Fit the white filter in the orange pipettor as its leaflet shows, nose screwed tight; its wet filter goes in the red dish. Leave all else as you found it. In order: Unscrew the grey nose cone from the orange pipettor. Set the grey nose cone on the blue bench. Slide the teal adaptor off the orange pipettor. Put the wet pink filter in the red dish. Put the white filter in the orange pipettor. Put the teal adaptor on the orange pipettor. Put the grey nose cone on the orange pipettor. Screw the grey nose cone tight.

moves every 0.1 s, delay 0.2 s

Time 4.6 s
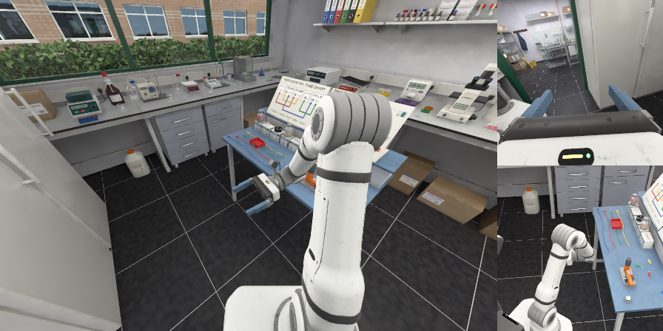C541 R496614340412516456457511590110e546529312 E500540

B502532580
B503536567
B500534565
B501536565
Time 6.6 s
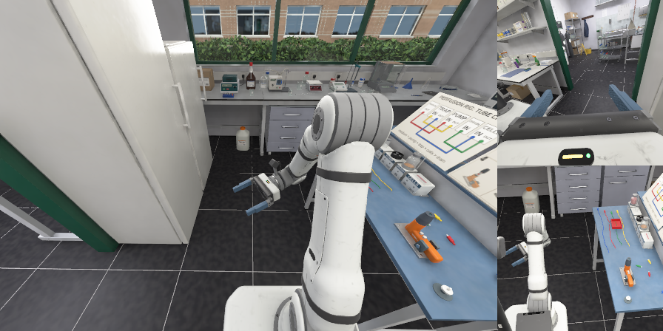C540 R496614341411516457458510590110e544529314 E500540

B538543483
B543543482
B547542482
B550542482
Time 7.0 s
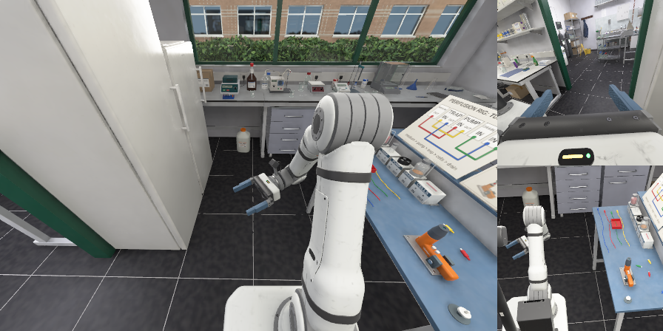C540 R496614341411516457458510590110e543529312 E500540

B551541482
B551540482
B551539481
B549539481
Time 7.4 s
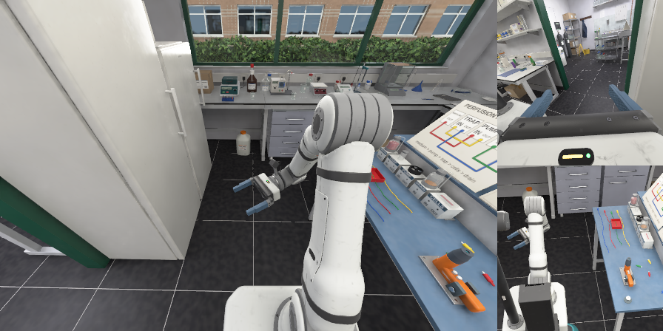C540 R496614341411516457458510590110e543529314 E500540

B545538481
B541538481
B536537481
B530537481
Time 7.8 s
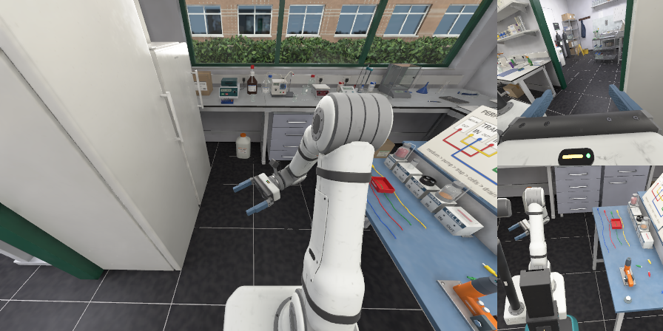C540 R496614341411516456458510590110e543529314 E500540

B524537481
B517537481
B509537481
B503537479
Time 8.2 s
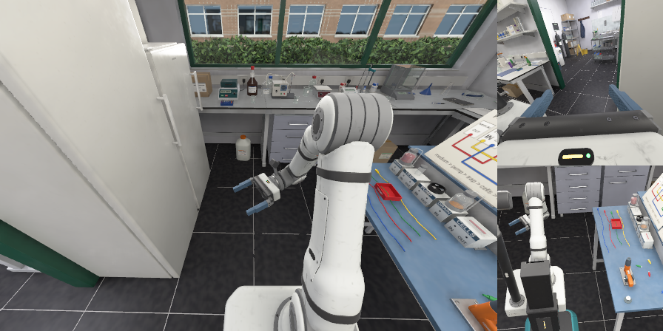C540 R496614341411516456458510590110e543529314 E500540

B500536475
R501500500 B499536474
B500535470
B500535463
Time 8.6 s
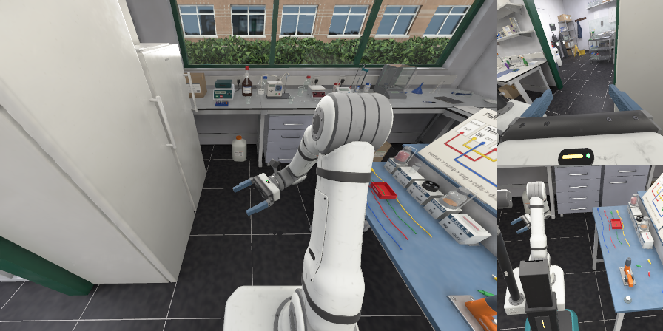C540 R496614341411516457458510590110e543529314 E500540

B499535453
B498534444
B498533439
B499532431
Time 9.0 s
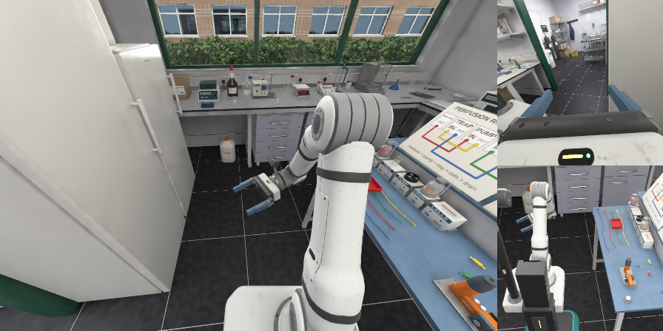C540 R496614341411516457458510590110e543529314 E500540

R501500501 B498532421
R501500500500501500500 B498531410
B497529405
R501500501 B496528398
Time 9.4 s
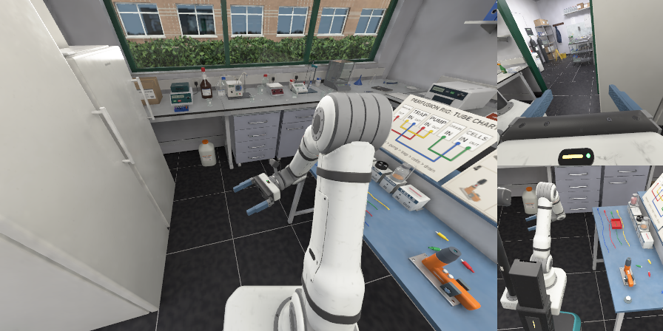C540 R496614341411516457458510590110e544529314 E500540

B494527391
B496522392
B495522388
R501500500 B493523389
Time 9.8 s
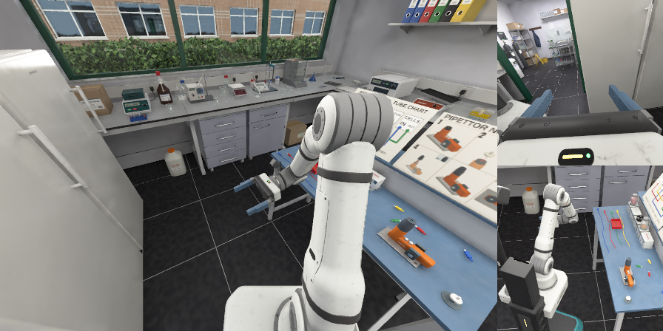C541 R496614341411516457458510590110e541529313 E500540

B496516400
B498513402
B497514392
B497513391
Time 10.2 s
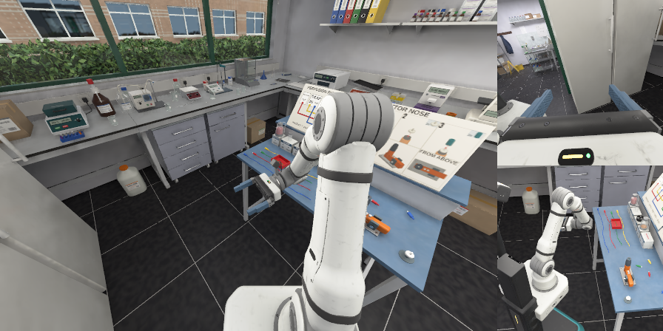C541 R496614341411516457458510590110e541529313 E500540

B500507399
B499507398
B498508400
B500503415
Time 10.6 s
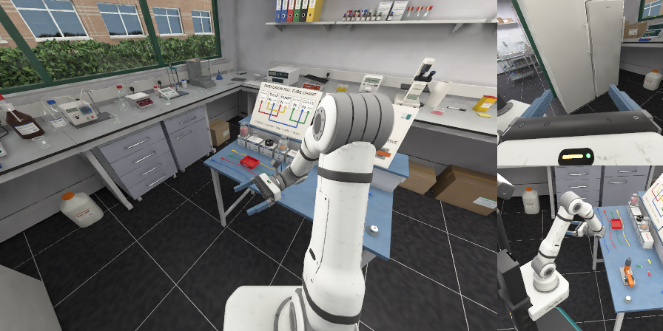C541 R496614341411516457458510590110e543529313 E500540

B501501420
B500502421
B502499429
B503497437
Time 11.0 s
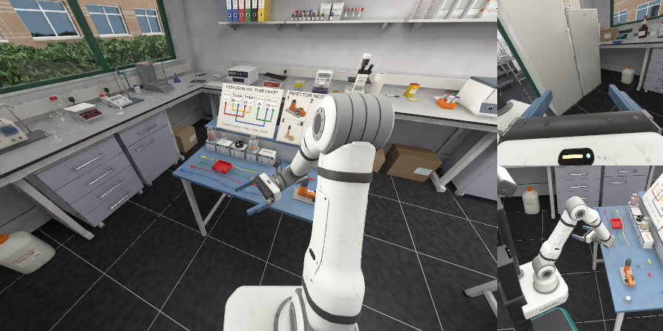C540 R497614342411516457458510590110e544529315 E500540

B501498441
B502497450
B502495461
B501495469
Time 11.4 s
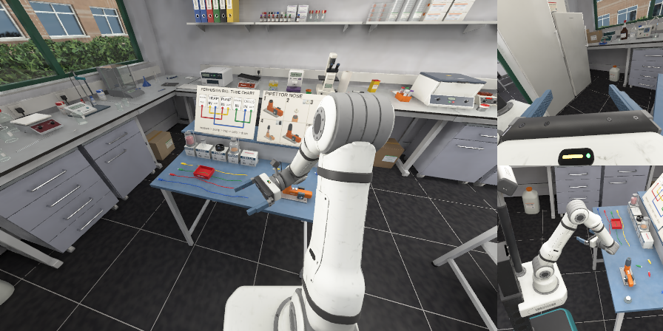C540 R496614341411516457458510590110e543529314 E500540

R498500498
R499500499500499500500
R500500500
hold
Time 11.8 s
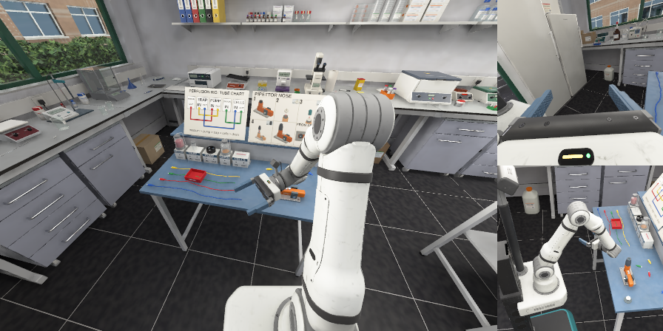C540 R496614341411516457458510590110e543529314 E500540

hold
hold
hold
hold
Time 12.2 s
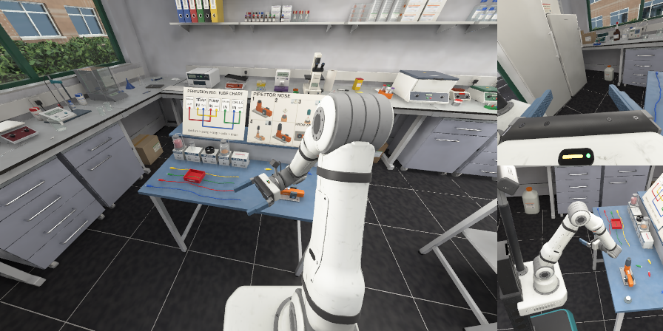C540 R496614341411516457458510590110e544529314 E500540

hold
hold
R504501505499499496460 B500500500
R509501509499498492460
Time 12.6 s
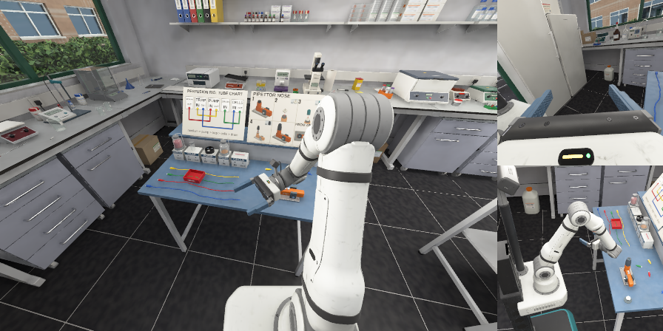C540 R496614341412516456458511590110e544529314 E500540

R514503515499497487460
R517504518499496483500
R519505521499497481461
R520505523500498480500
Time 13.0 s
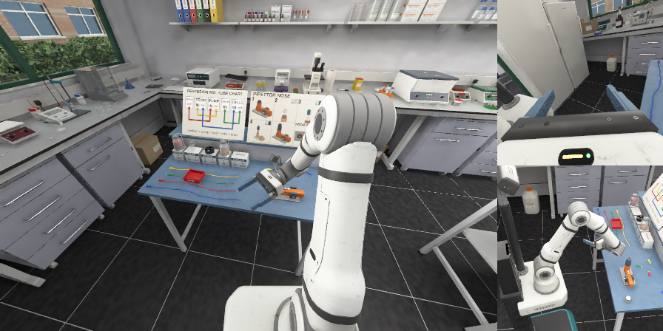C540 R502615347418530452456520588092e544529314 E500540

R520505522501499480500
R519505522501499480500
R520505523502500481500
R520506524503501481500
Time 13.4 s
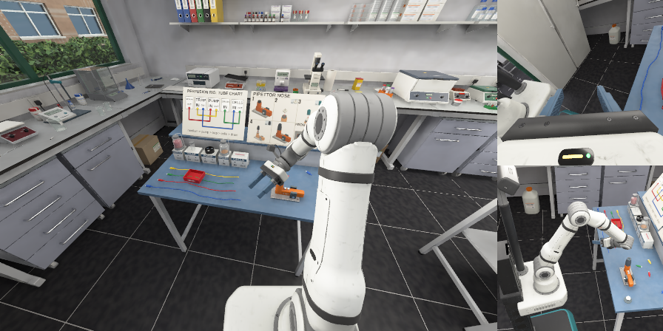C540 R510617356431553451462532587062e544529314 E500540

R521506523504502481500
R521506523505503481500
R521505524506503481500
R520505524507504482500
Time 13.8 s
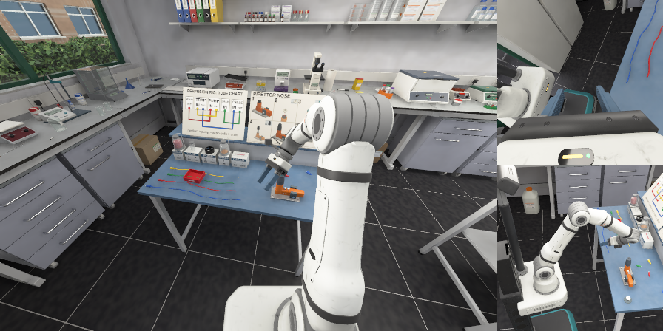C540 R520620366447573456475536590062e544529314 E500540

R520506524508505482500
R521506525508505483500
R522506526509505483500
R522507526510506484500
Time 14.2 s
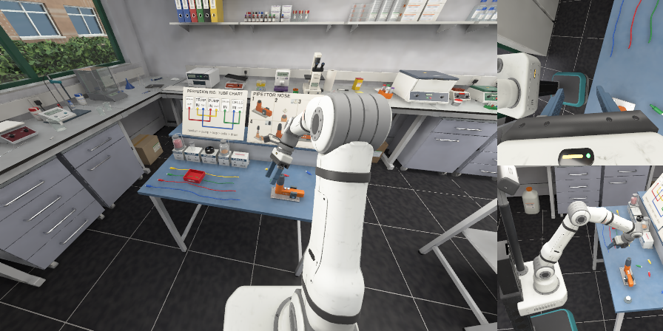C540 R529622377466588467490531594062e543529314 E500540

R521507525512506485500
R521507525512507485500
R520508525512507486500
R519510524513506488500
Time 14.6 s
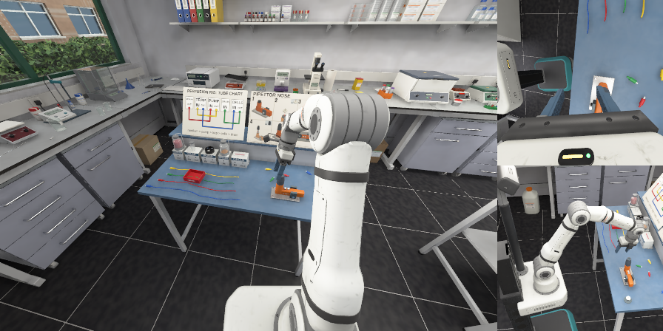C540 R538625388486598484505517598062e542529314 E500540

R514510516511504491500
R508508509507503494500
R503504504504502497500
R500502501
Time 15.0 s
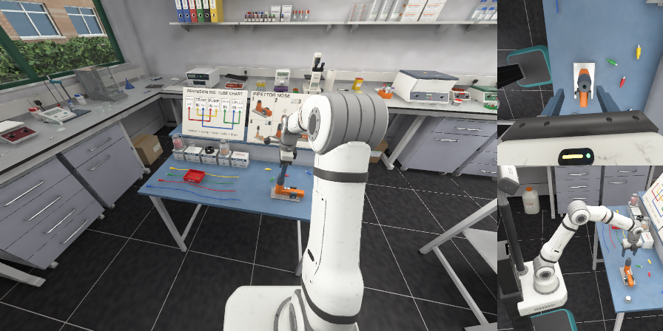C540 R544629396499600499513501599062e541529314 E500540

hold
hold
R502512501500500499492
R503524502
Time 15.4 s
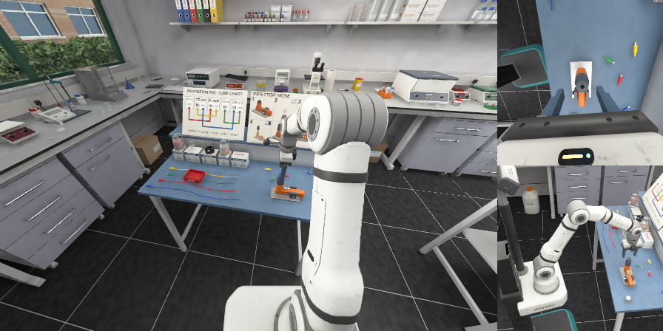C540 R544630396500600501514499599062e541529314 E500540

R502534502499500500500
R501537501
R501532500
R500521500
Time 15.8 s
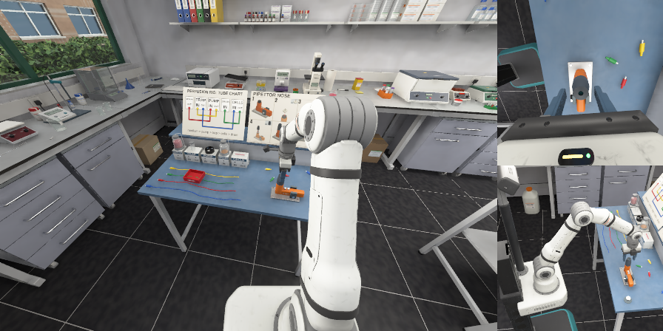C540 R545644397500600499513501599054e542533320 E500540

R500510500
hold
hold
hold
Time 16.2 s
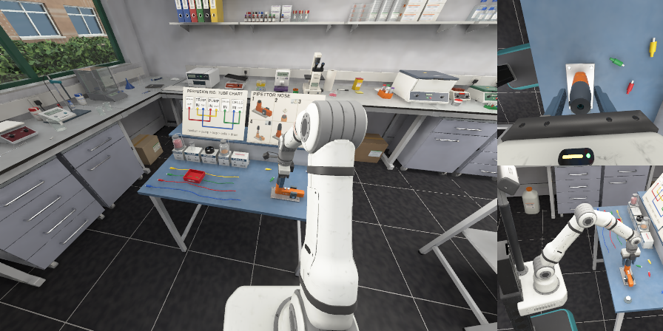C540 R545648397500600500513500599054e542535323 E500540

R500500500
R500500500500500500460
R500500500500500500460
R500500500500500500460
R500500500500500500460
R500500500500500500462
hold
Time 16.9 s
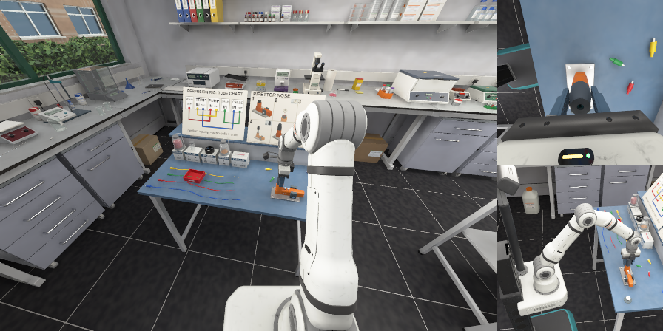C540 R545648397500600500513500599038e542535323 E500540

hold
hold
R500500500500492500500
R500500500500483500500
R500500500500473500500
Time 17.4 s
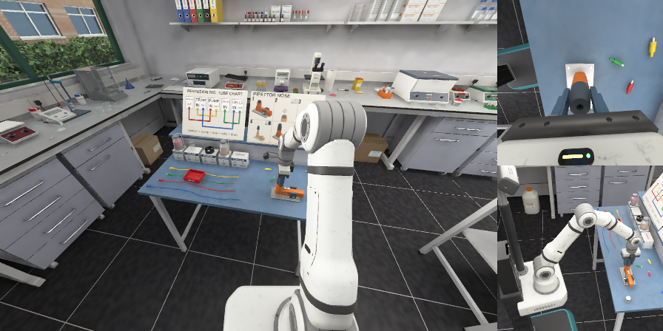C540 R545648397500600500510500600037e542535323 E500540

R500500500500464500500
R500500499501455500500
R500500499501447500500
R500500499501444500500
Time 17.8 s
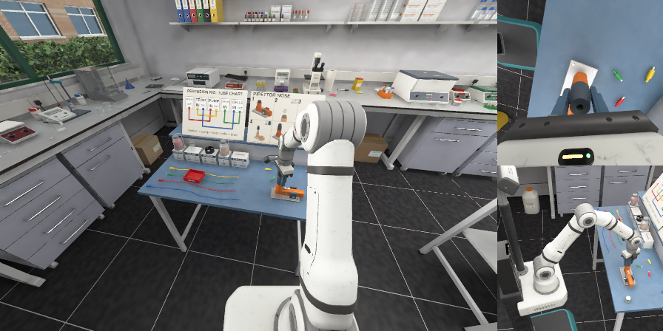C540 R545648397500600500451500587037e542535323 E500540

R501500498501444500500
R501500498501443500500
R501500498500443500500
R501500498500443500500
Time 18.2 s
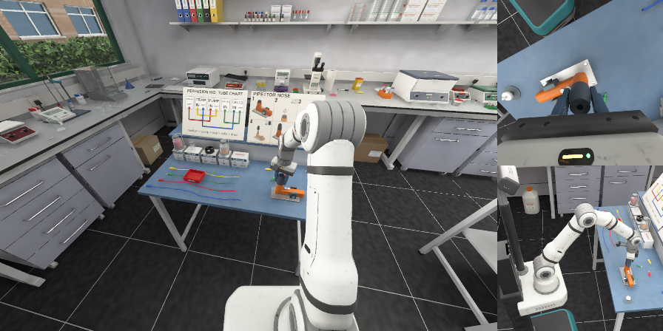C540 R545648397500600500405500532037e542535323 E500540

R502500498500444500500
R502500498500444500500
R503500498500443500500
R503500498500443500500
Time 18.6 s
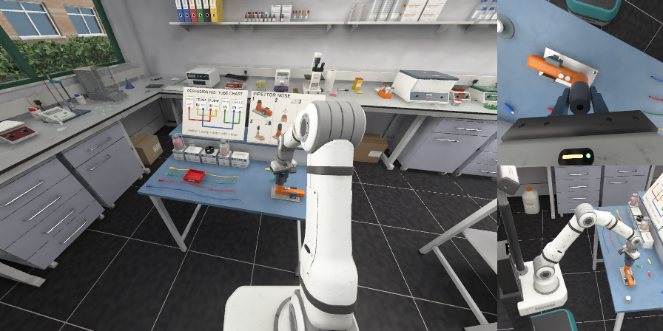C540 R545648397500600500412500452037e542535323 E500540

R503500498501443500500
R504500498501443500500
R504500499500444500500
R504500499500444499500
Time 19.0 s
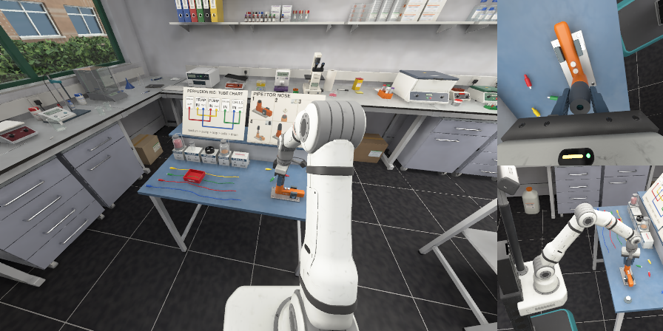C540 R544648397500600500478500403037e542535323 E500540

R504500500501443499500
R504500500501443500500
R504500500501444500500
R504500501501444500500
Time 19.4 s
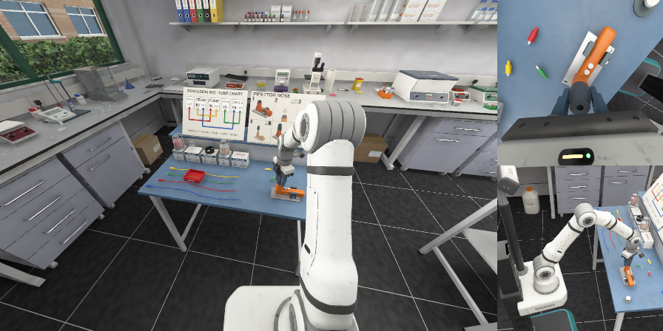C540 R545648397500600499565499424037e542535323 E500540

R503500501501447500500
R503500501501466500500
hold
hold
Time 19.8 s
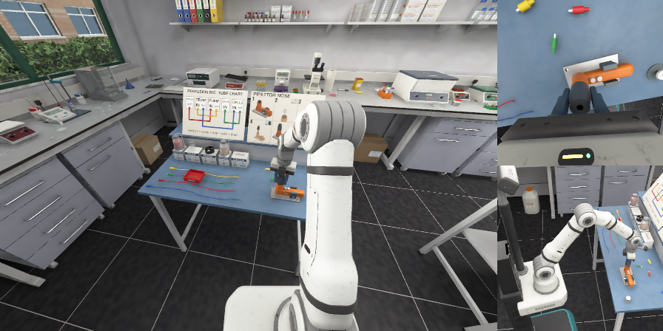C540 R545648397500600499597499476037e542535323 E500540

hold
R501500500500500500500
hold
hold
hold
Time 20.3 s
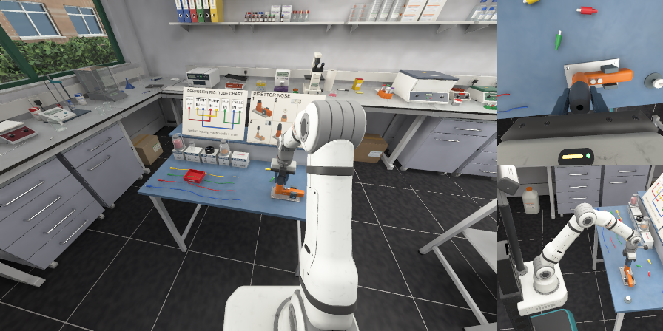C540 R544648397500600499597499477037e541535323 E500540

R500500500500500500500
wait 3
R500500500500500500510
R500500500500500500508
hold
hold
R500499500500506500500
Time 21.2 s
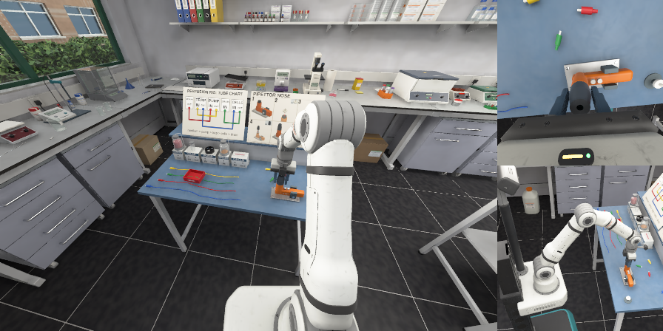C540 R544648397500600499597499477045e541535323 E500540

R501499501501525500500
R502500501501543500500
R502500500500551500500
R501500500500553500500
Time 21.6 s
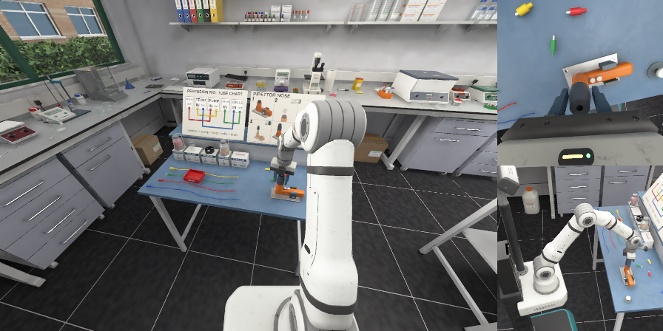C540 R545648397500600500584500446045e542535323 E500540

R500500500500553500500
R500500500500553500500
R500500500500553500500
R500500500500553500500
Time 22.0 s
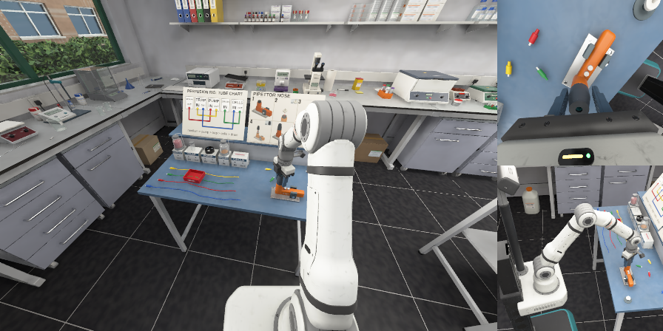C540 R545648397501600500512500401045e542535323 E500540

R500499500500553501500
R500499500500553501500
R500500500499553500500
R500500500499552500500
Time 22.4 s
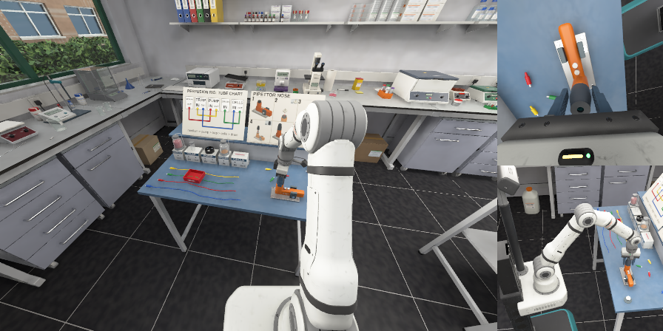C540 R545648397500600500438500421045e542535323 E500540

R500500500500552500500
R500500499500553500500
R500500499500553500500
R500500500500553500500
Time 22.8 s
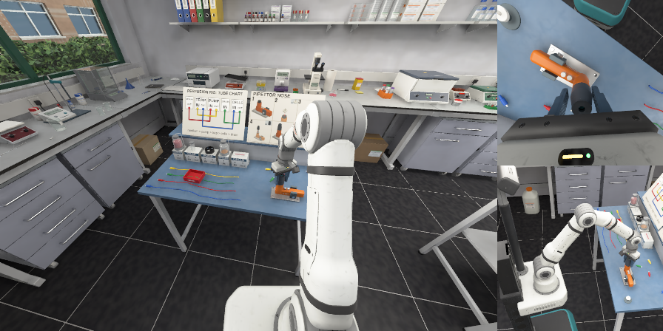C540 R545648397500600500403500478045e542535323 E500540

R500499500500553500500
R500499500500553501500
R500500500500553501500
R500500500500553500500
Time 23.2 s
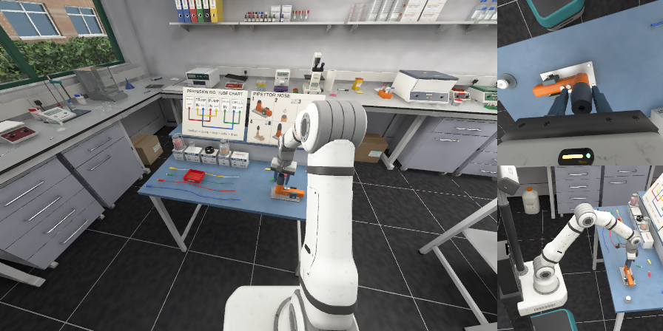C540 R545648397500600500415500553045e542535323 E500540

R500500500499552500500
R500500500500552500500
R500500500500553500500
R500499500500553500500
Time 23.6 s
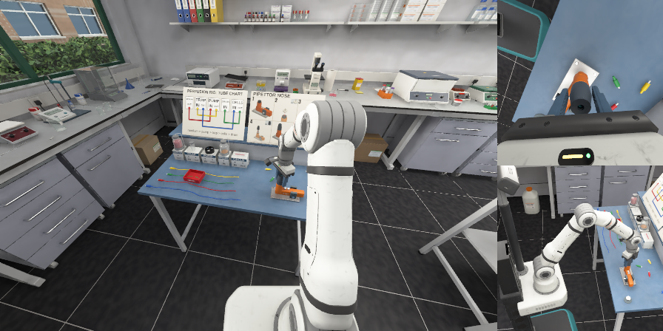C540 R545648397501600500486500599045e542535323 E500540

R500499500500553500500
R500500500500553500500
R500500499500553500500
R500500499500553500500
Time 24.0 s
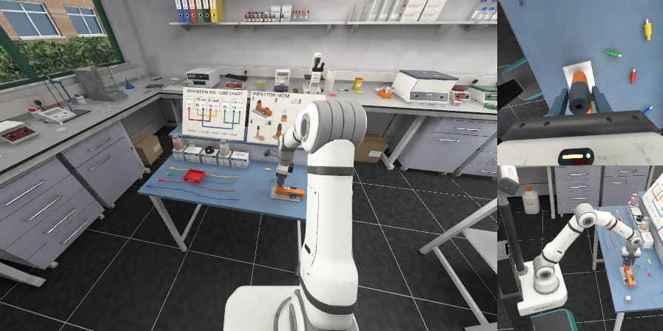C540 R545648397501600500552500585045e542535323 E500540

R500500500500553500500
R500500500500548500500
R500500500500529500500
hold
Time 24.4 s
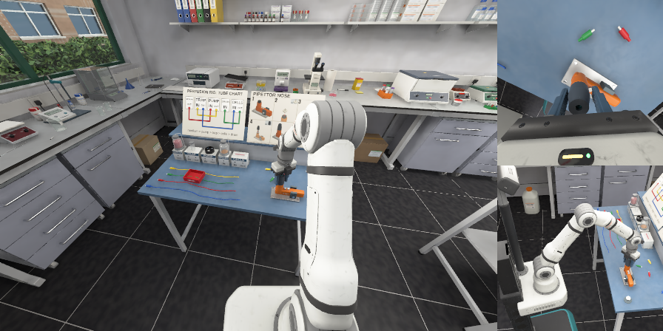C540 R545648397500600500598500521045e542535323 E500540

hold
R500500500500500500460
R500500500500500500460
R500499500500500500460
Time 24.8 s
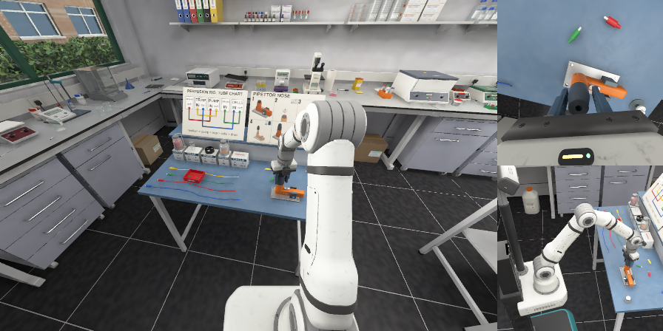C540 R545648397500600500598500517045e542535323 E500540

R501499500500500500460
hold
hold
R502499500500495500500
R502499500500476500500
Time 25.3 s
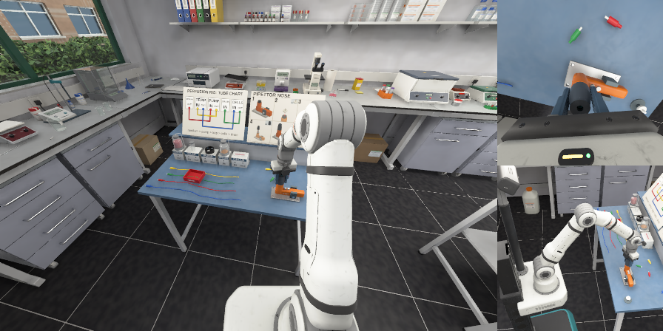C540 R545648397500600500599500517037e542535323 E500540

R502499500501458500500
R502499500501449500500
R502499500500448500500
R502499500500447500500
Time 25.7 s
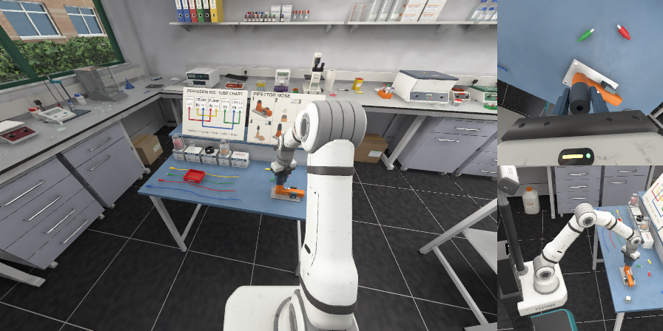C540 R545648397500600500578500563037e542535323 E500540

R502499500500447500500
R501499500500448500500
R501499500501448500500
R501499500501447500500
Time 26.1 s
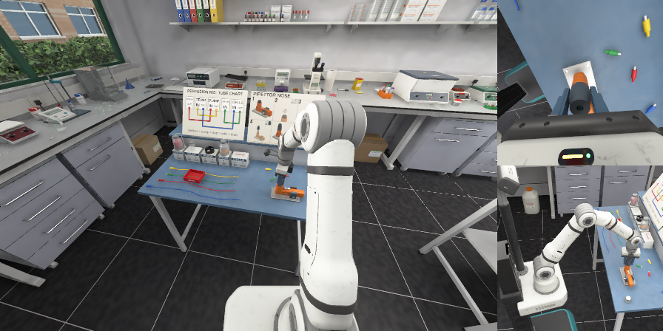C540 R545648397500600500513500599037e542535323 E500540

R501499499501447500500
R501499499501447500500
R501499499501448500500
R502499499501448500500
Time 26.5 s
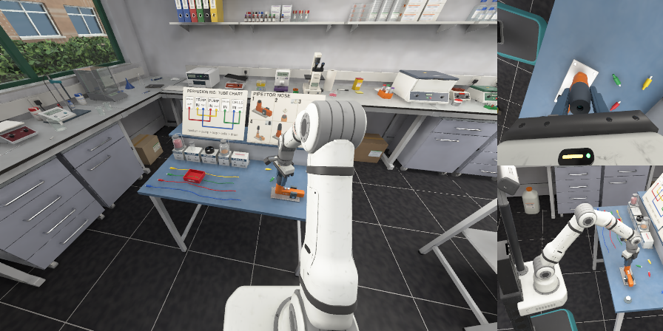C540 R545648397500600499440501580037e542535323 E500540

R502499499501447500500
R502499499501447500500
R502499499500452500500
R502499499500471500500
